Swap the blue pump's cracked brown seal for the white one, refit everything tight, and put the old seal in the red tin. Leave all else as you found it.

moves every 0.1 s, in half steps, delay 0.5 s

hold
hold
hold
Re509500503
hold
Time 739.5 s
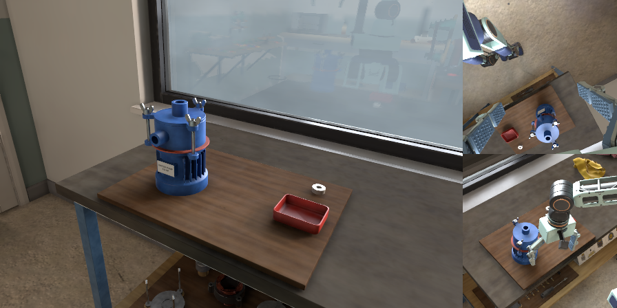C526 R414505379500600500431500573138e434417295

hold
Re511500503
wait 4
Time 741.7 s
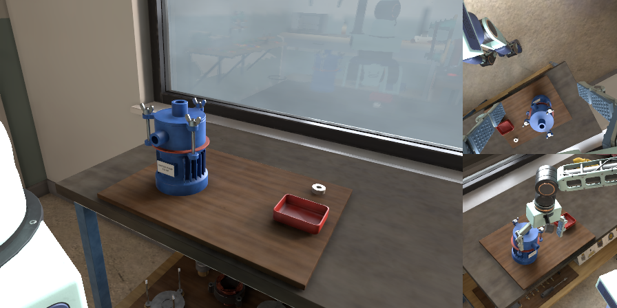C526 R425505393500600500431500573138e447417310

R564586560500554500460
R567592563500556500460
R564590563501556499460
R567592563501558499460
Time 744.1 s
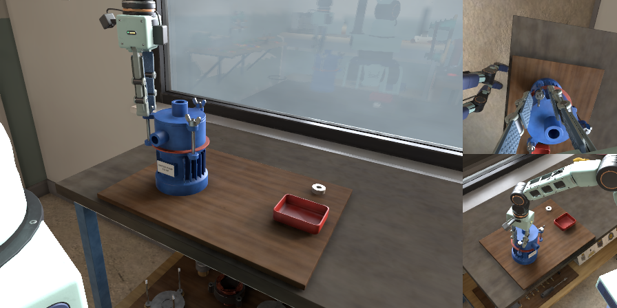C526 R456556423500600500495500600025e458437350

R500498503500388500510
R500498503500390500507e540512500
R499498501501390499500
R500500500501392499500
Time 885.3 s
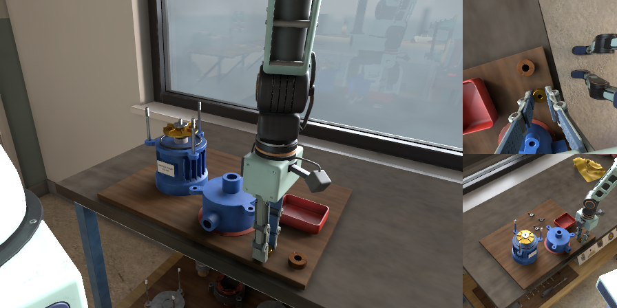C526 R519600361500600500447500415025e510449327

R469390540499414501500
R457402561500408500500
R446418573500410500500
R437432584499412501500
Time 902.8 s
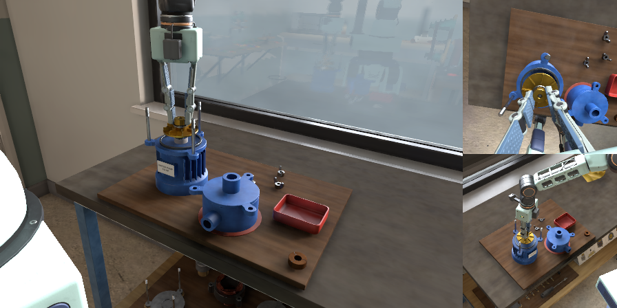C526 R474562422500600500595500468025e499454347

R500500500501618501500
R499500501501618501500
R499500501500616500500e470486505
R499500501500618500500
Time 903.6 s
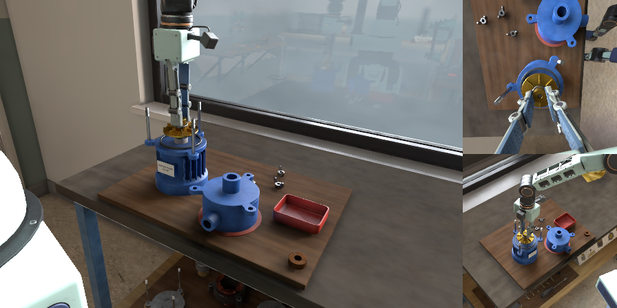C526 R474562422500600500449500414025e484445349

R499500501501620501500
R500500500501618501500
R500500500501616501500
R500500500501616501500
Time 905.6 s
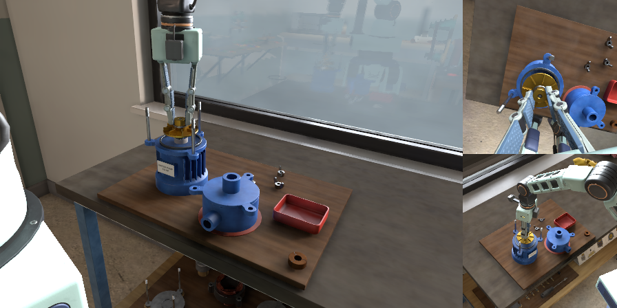C526 R475562422500600500599500483026e445442356

hold
hold
R501498499
R504480496e487494493
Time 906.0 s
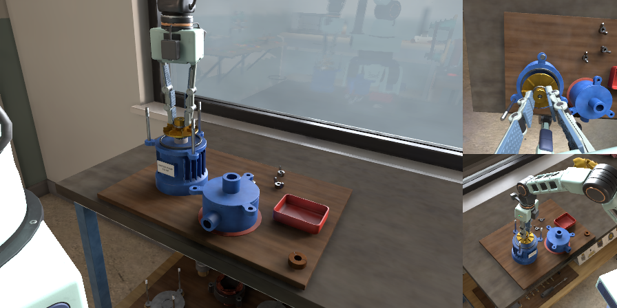C526 R475562422500600500598500479026e445442356

R510458487e480486483
R526446467500498500500
R549446444500496500500
R568460427500494500500
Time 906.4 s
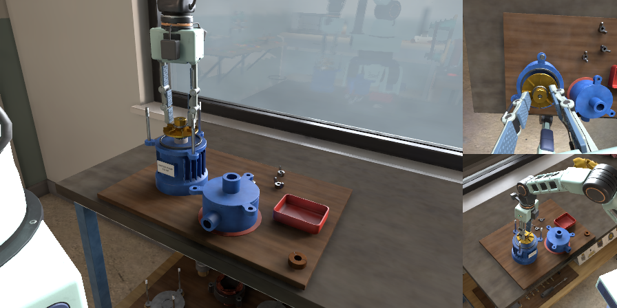C526 R475562422500600500597500477042e445442356

R574478419500494500514
R575500417497494500500
R571520419497494500500
R561548431499494499500
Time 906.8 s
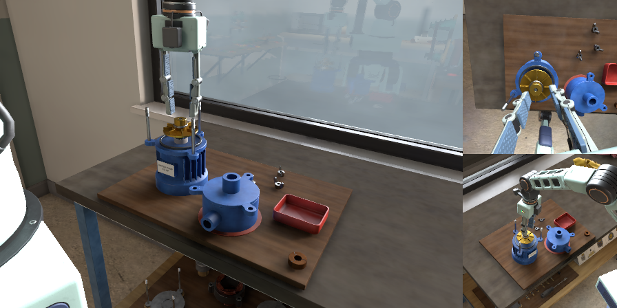C526 R479553417500600500598500478042e445435349

R550574443
R532588464500498500500
R517588483500498500500
R506566494
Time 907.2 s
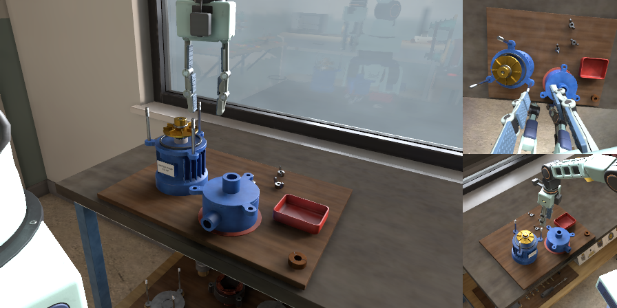C526 R495550399500600500598500482055e452430341

R500542497
R500518500
hold
hold
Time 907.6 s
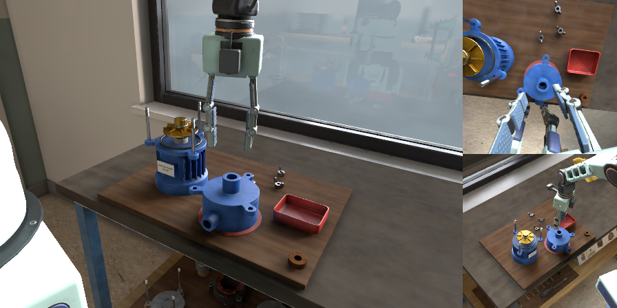C526 R504566389499600500599501485056e459435347

hold
hold
R501520499
R501542499
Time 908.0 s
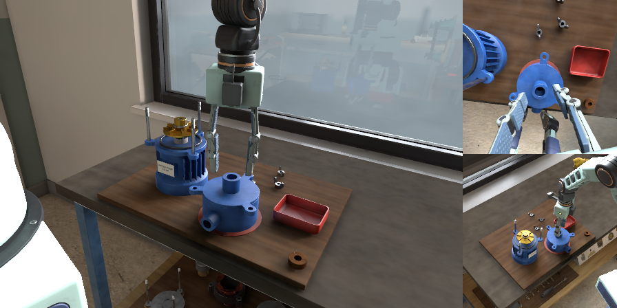C526 R504574388500600500599500485056e461437350

R500546500
R500536500500500500467
R500520500
R500506500
hold
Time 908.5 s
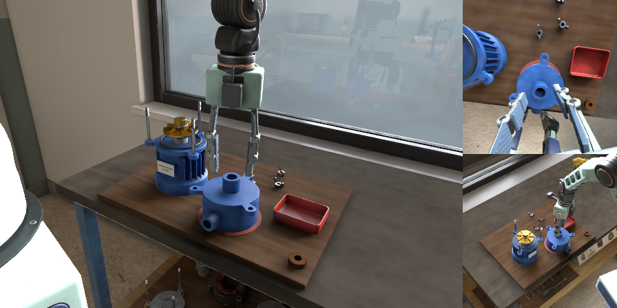C526 R504577388500600500599500485056e462440352

hold
hold
hold
R500476500
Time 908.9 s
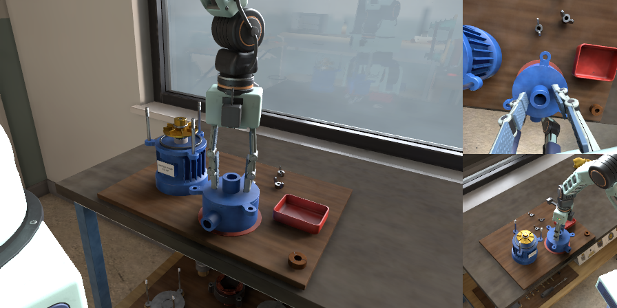C526 R504583388500600500599500485041e464442355

R500446500
R501402501
R500364500
R501352501
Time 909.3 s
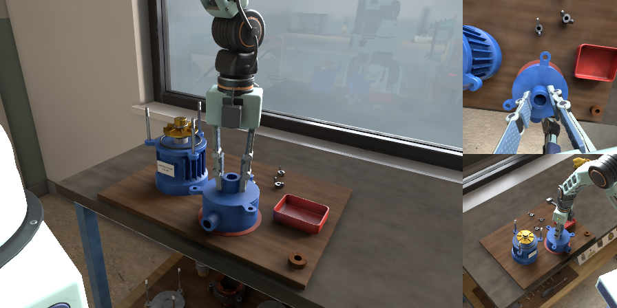C526 R504583388500600500599500485033e464442355

R500356503
R497362506
R489368511
R471386530
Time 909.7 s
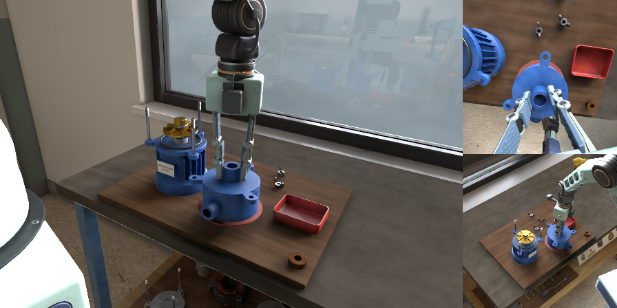C526 R504570388500600499599500485033e458434346

R453410551
R433448574
R420484584
R418510584
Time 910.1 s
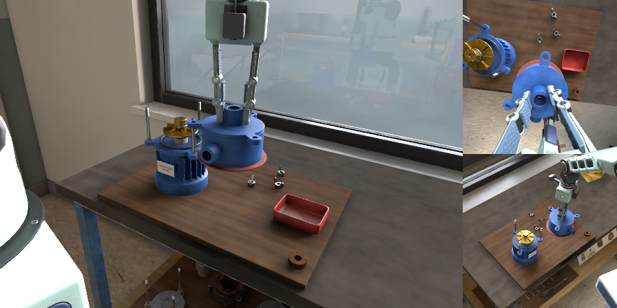C526 R503541389500600499599500485033e453424331

R429520573
R452516549
R475506526
R490496510
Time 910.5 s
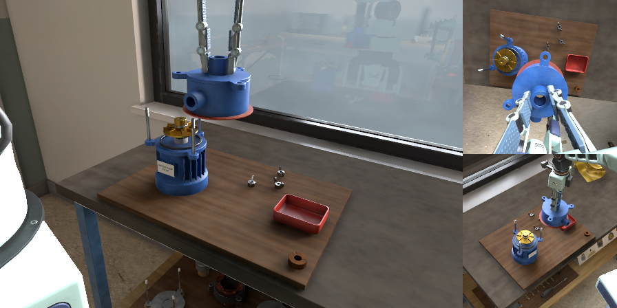C526 R492527401500600500599500485033e448425333

hold
hold
R500488497
hold
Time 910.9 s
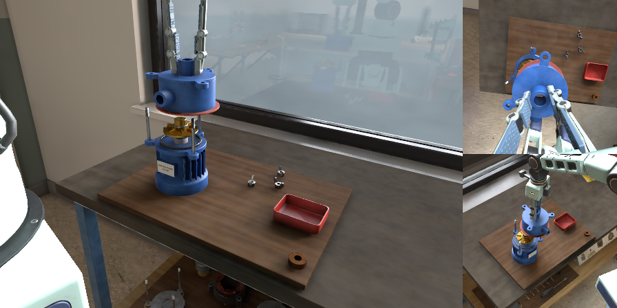C526 R479532415500600500599500485033e444430341

hold
hold
R499488496
hold
hold
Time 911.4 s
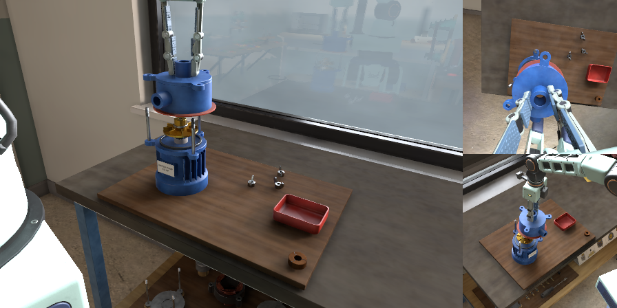C526 R478533416500600500599500485033e444430341

hold
R492492514499500501500
R483496528497500500500
R481504531
R485512521500500500500
R494532509
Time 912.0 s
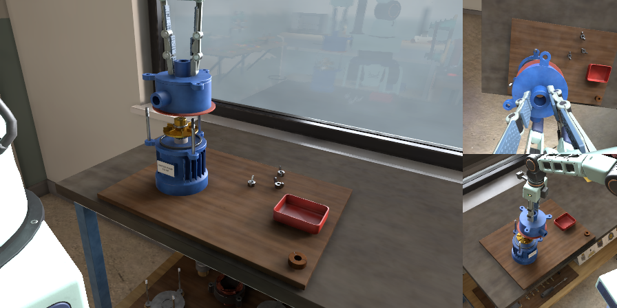C526 R478533416500600500599500485033e444430341

R500552500
R500556497
R499542499
R500526497
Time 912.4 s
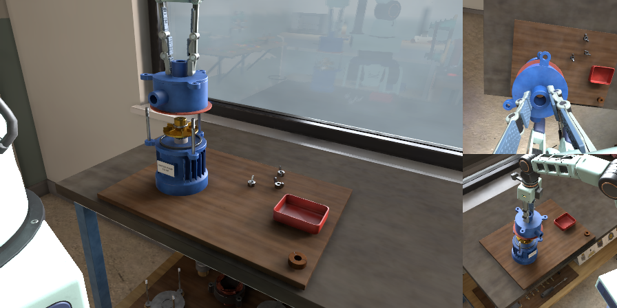C526 R475535422500600499599500485033e443434346

R500514497
R500500497
hold
hold
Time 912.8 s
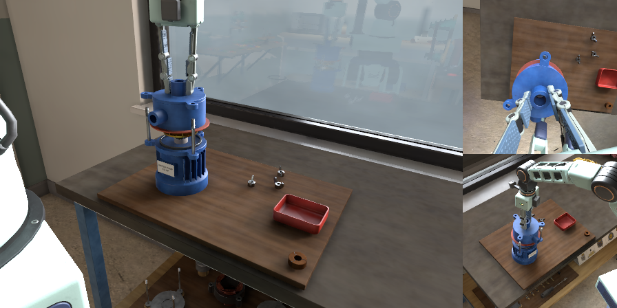C526 R475547422500600499599500485033e443438351

hold
R499500499
R499510499
R500512497
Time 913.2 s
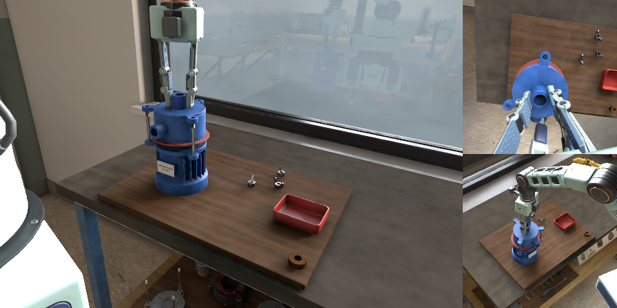C526 R475552422500600499599500485033e443439352

R501506499
R501500499
hold
hold
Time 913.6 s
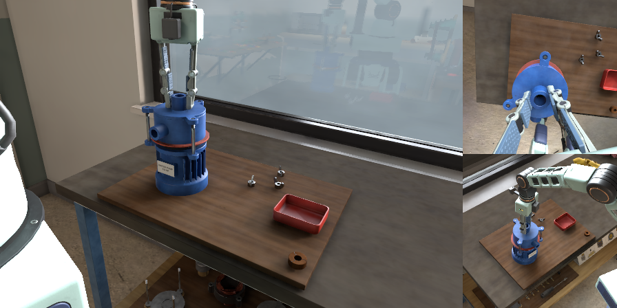C526 R474554422500600499599500486033e443439353

R499500499500500500513
hold
hold
hold
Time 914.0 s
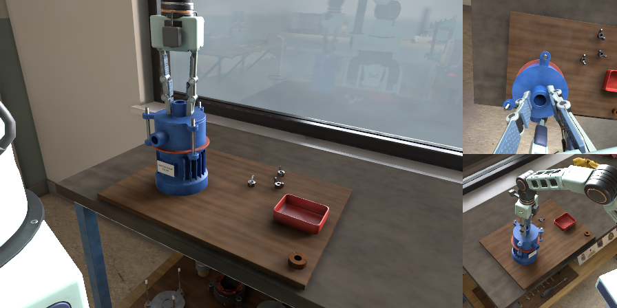C526 R475556422500600499599500485033e443440354

R500490497
R500466497501500499500
R503444500503486500500
R504430499500460500500
R520444500500434500500
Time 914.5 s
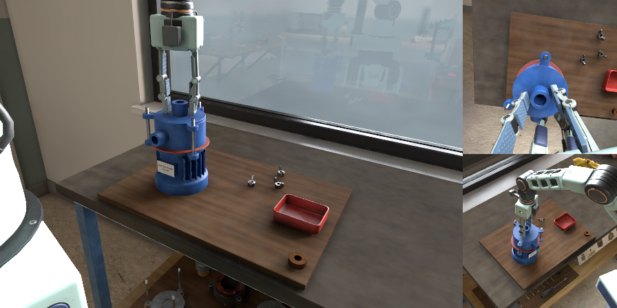C526 R475556422500600499599500485046e443440354

R542474499500412500500
R565508499500396500497
R581540498500394500500
R592562497500392500500
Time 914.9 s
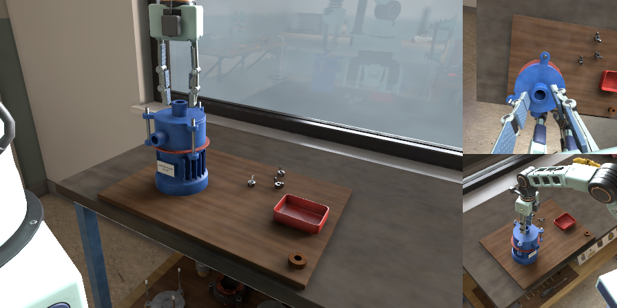C526 R475547422500600500600500494046e444436349

R593572499501398499500
R595582497501396499500
R586586498501396499500
R575594498501394499500
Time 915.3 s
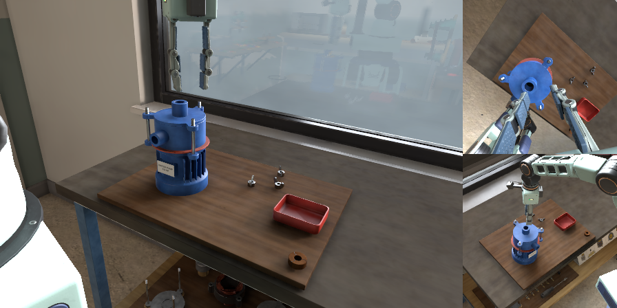C526 R485544422500600500581500559043e455437350

R558604498501392499500
R538604498501400499500
R521596498501412499500
R508572500501436499500
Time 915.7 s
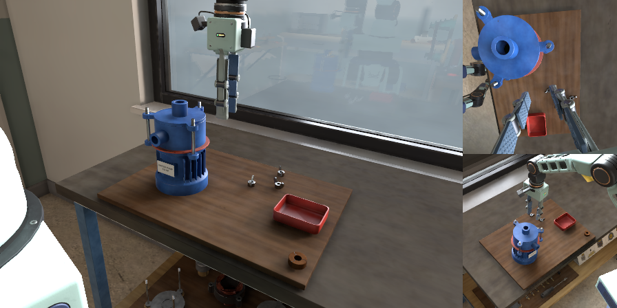C526 R506561421500600500516501599043e472446356

R501548501501458499500
R500526500501478499500
R500508500500492500500
hold
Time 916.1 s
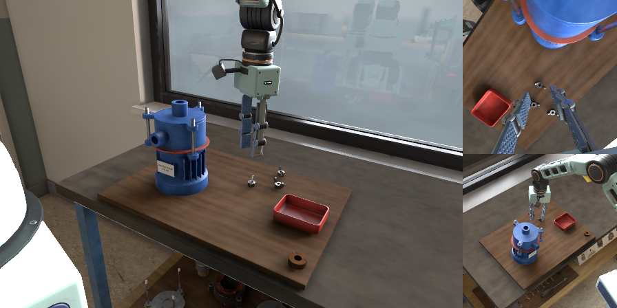C526 R517583420500600499442500582043e487459360

R500500500
hold
hold
hold
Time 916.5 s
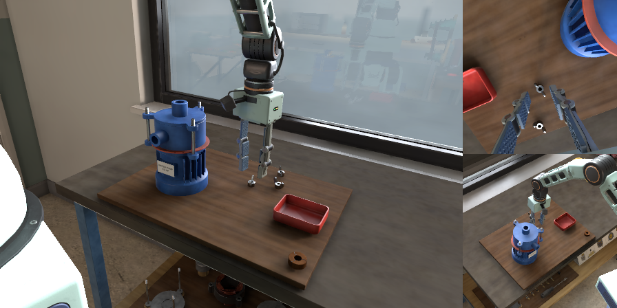C526 R518592420500600500422500562043e489464361

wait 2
R499518501
R499536501501498499500
R499540499
R499532499500498500465
R500518500
